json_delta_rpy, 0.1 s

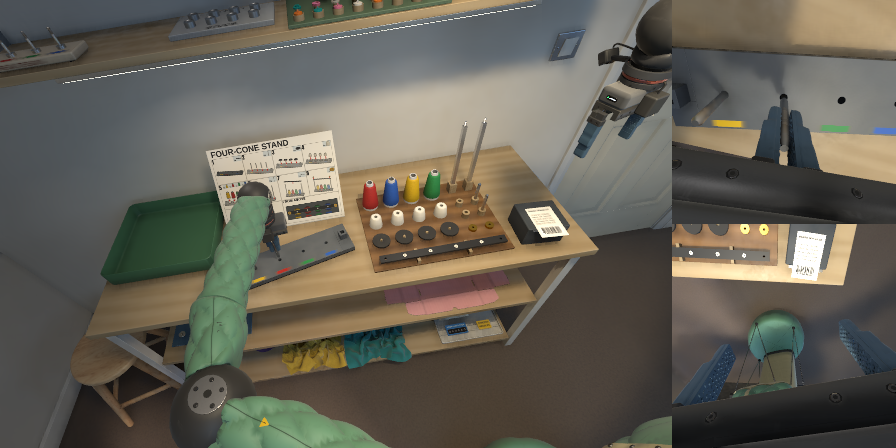R 580 -211 425, 0 0 -100, 0 -100 0, 110. L 930 474 89, 0 0 -100, -21 -98 0, 9. Base. Camera 271 464 855, 64 -19 -75, -39 -91 -11

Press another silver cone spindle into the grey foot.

{"left": {"grip": 0.00}}
